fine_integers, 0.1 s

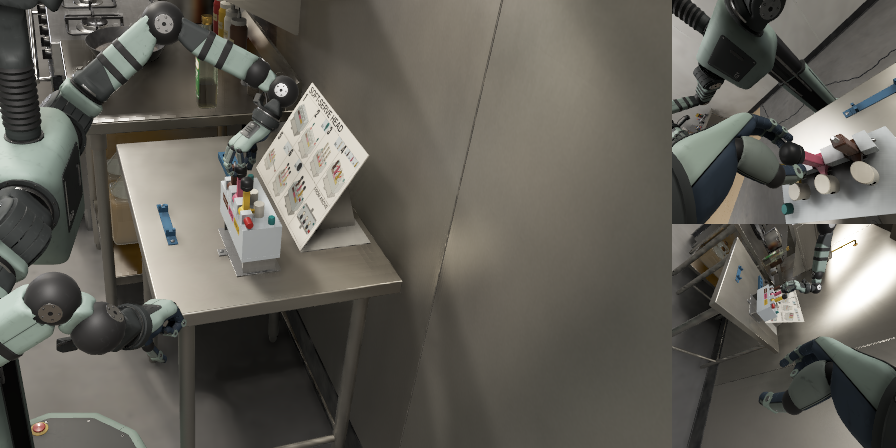R 342 -382 1118, 34 16 -93, 30 91 27, 28, tips 13 11 104, 13 67 106, 5 37 62, -8 34 55. L 453 225 1086, 0 0 -100, 82 58 0, 33, tips 12 -17 104, 21 -62 105, 5 -62 106, -8 -35 50. Base. Camera 434 -1265 1954, 14 82 -56, 99 -10 10
34157,-38196,111826,5030,27639,3244,2815,1250,1134,10436,1271,6745,10570,475,3673,6207,-827,3367,5533,45250,22546,108647,-14446,-27846,-37,3289,1243,-1650,10441,2052,-6187,10546,478,-6211,10551,-820,-3501,4955,0,0,0

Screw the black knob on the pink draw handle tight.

34139,-38284,111803,5041,27636,3249,2878,1249,1086,10435,1269,6669,10525,481,3709,6145,-827,3392,5505,45163,22389,108715,-7797,-30373,-30,3333,1252,-1670,10443,2050,-6198,10544,475,-6222,10547,-820,-3346,5403,4,22,0
